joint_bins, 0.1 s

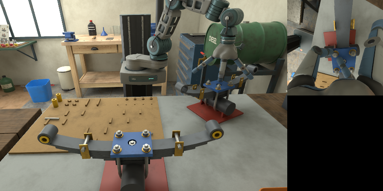R joints -61 19 18 93 0 68 66, 435 411 166, 0 0 -100, 92 -40 0, 21, tips 0 -20 158, 124 0 138, 0 20 158, -124 0 138. Torso joints 591. Base. Camera 1216 36 487, -89 1 -46, 2 100 -2

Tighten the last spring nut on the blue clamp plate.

128 128 128 128 128 128 128 33 128 128 128 128 128 128 128 128 128 128 128 128 128 128 128 128
